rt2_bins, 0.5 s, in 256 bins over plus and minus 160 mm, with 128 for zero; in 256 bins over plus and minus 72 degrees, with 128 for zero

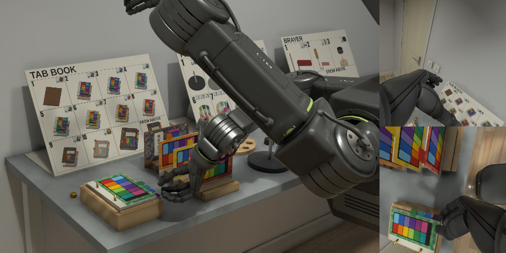R 523 100 78, 71 59 -38, -14 -42 -90, 8, tips 13 30 104, 18 51 105, 3 50 105, -10 48 102, -24 50 92. L 628 49 490, 66 -54 -53, -63 -77 0, 81, tips 13 10 103, 18 -89 104, 3 -90 105, -11 -90 102, -24 -88 86. Base. Camera -226 922 643, 60 -72 -35, -76 -65 4

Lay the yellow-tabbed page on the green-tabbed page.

0 128 107 181 108 116 153 221 128 128 128 127 128 128 129 128 128 128 129 128 128 131 128 128 128 128 128 128 128 0 128 128 128 128 128 128 128 128 128 128 128 128 128 128 128 128 128 128
